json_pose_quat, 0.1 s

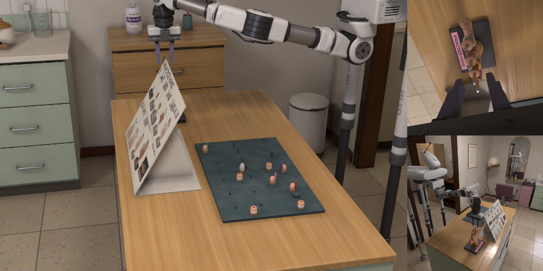R 812 -300 226, 0 0 -100, -99 16 0, 35. Base. Camera 1308 1527 825, -30 -85 -43, -94 33 0
{"arm": {"position": [0.812, -0.300, 0.226], "rotation": [0.003, -0.646, 0.763, 0.001], "gripper": 0.035}, "base": [0.000, 0.000, 0.000]}

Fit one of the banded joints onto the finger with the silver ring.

{"arm": {"position": [0.799, -0.284, 0.247], "rotation": [0.003, -0.653, 0.758, 0.000], "gripper": 0.032}}
